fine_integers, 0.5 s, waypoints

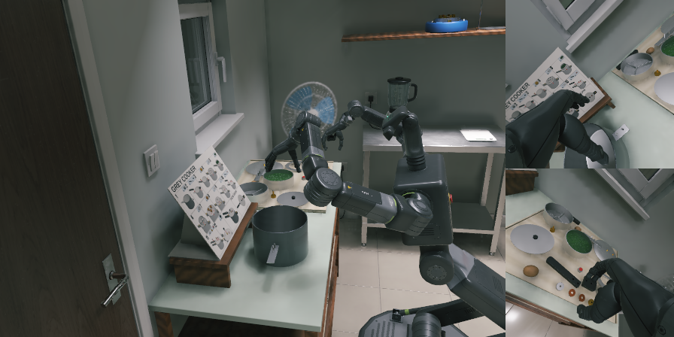R 466 -441 202, -1 1 -100, 100 7 -1, 54, tips 15 14 124, 23 83 126, 6 83 125, -10 40 65, -21 39 59. L 549 89 297, 0 0 -100, -100 0 0, 96, tips 15 12 123, 21 -106 124, 4 -106 125, -13 -107 122, -28 -104 102. Base. Camera 74 1487 911, 37 -85 -38, -93 -37 -7
46567,-44125,20215,-21341,-22895,55,5438,1515,1372,12447,2347,8288,12563,635,8333,12518,-970,4009,6543,-2093,3897,5905,54908,8892,29674,22219,-22208,-36,9600,1508,1199,12309,2108,-10565,12424,399,-10619,12530,-1252,-10689,12154,-2812,-10439,10221,0,0,0

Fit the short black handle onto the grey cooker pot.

58992,-51951,5797,-20542,-23778,-6,6208,1516,834,12445,2354,8562,12561,626,8520,12547,-972,4025,6626,-2143,3928,5987,54898,8903,29672,22216,-22209,-16,9600,1508,1199,12309,2108,-10565,12424,399,-10619,12530,-1252,-10689,12154,-2812,-10439,10221,0,0,0
